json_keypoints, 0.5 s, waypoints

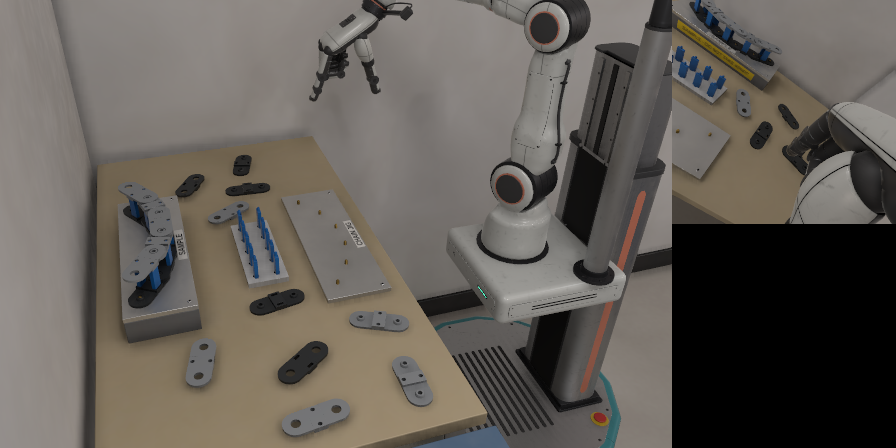R 393 -327 232, 0 0 -100, 100 0 0, 97, tips 21 -16 175, 22 143 178, 9 62 105, -14 57 94, -30 55 85. Base. Camera 809 1116 828, -22 -81 -55, -96 27 0
{"arm": {"points": [393.2, -326.7, 352.3, 334.6, -326.7, 232.4, 451.6, -326.6, 232.3], "thumb": [21.4, -15.7, 175.2], "index": [21.9, 143.2, 177.9], "middle": [8.5, 61.9, 105.5], "ring": [-14.2, 57.2, 93.6], "little": [-30.2, 55.4, 84.7]}, "base": [0.0, 0.0, 0.000]}

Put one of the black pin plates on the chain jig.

{"arm": {"points": [393.3, -326.1, 341.1, 334.8, -326.1, 221.1, 451.6, -326.1, 221.1], "thumb": [21.2, -15.5, 175.3], "index": [21.8, 148.4, 175.9], "middle": [8.6, 61.9, 105.4], "ring": [-14.3, 57.5, 93.6], "little": [-29.6, 55.9, 85.3]}}
